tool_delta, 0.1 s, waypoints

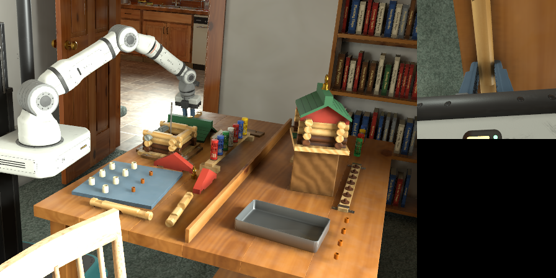R -51 638 2194, 10 97 24, 93 0 -36, 24. Base. Camera 654, 2 32 95, 100 -6 0

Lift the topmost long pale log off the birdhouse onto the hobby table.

R500500499500500500520 B499500500
